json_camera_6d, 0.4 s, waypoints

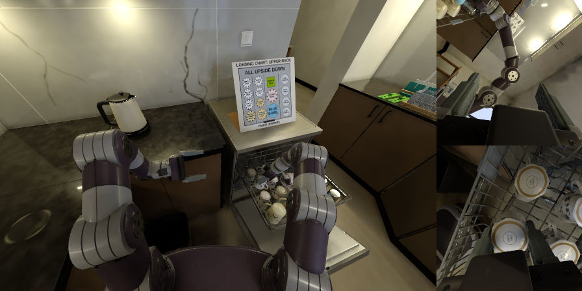R 265 204 888, -39 60 70, 56 -45 69, 53. L -67 78 593, 99 -10 7, -9 -98 -19, 94. Base. Head 0 43. Camera 1416, 0 -73 -68
{"right": {"position": [0.265, 0.204, 0.888], "rotation": [-0.731, -0.662, 0.167, 0.564, -0.447, 0.695], "gripper": 0.053}, "left": {"position": [-0.067, 0.078, 0.593], "rotation": [-0.091, -0.182, 0.979, -0.087, -0.978, -0.190], "gripper": 0.094}, "base": [0.000, 0.000, 0.000], "head": [0.001, 0.751]}

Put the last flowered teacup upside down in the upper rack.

{"right": {"position": [0.256, 0.219, 0.905], "rotation": [-0.731, -0.662, 0.165, 0.565, -0.452, 0.690], "gripper": 0.044}, "left": {"position": [-0.066, 0.078, 0.593], "rotation": [-0.089, -0.184, 0.979, -0.086, -0.978, -0.192], "gripper": 0.094}, "base": [0.000, 0.000, -0.001], "head": [0.001, 0.751]}
